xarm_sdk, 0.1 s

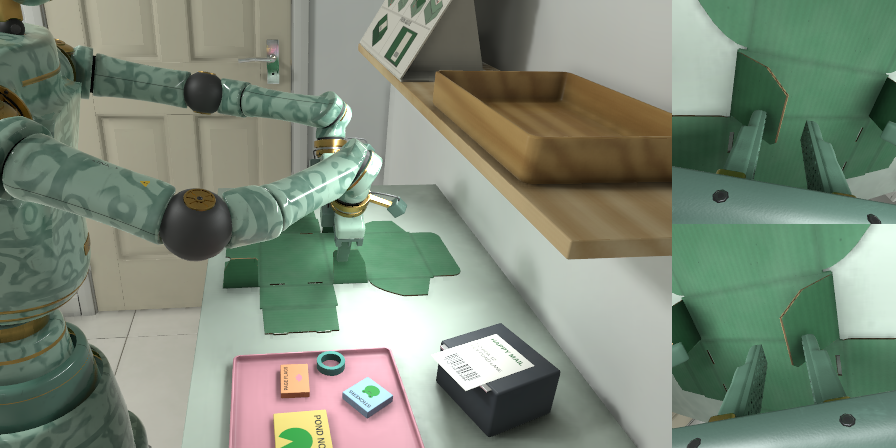R 623 -131 864, 4 42 -91, -10 -90 -42, 32. L 640 19 863, -5 -41 -91, -10 -91 41, 32. Base. Camera 373 -1041 1366, 23 87 -43, 97 -24 3
right.set_servo_cartesian([622.7, -131.3, 863.8, -155.0, 0.3, -6.3])
right.set_gripper_position(250)
left.set_servo_cartesian([640.2, 18.7, 863.2, 155.8, 0.0, -6.4])
left.set_gripper_position(250)
base.move(0.0, 0.0, 0.0)

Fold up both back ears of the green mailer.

right.set_servo_cartesian([625.0, -114.2, 845.3, -155.1, 0.2, -6.3])
right.set_gripper_position(200)
left.set_servo_cartesian([637.9, 2.1, 844.3, 155.8, 0.0, -6.3])
left.set_gripper_position(204)
base.move(0.0, -0.1, 0.0)
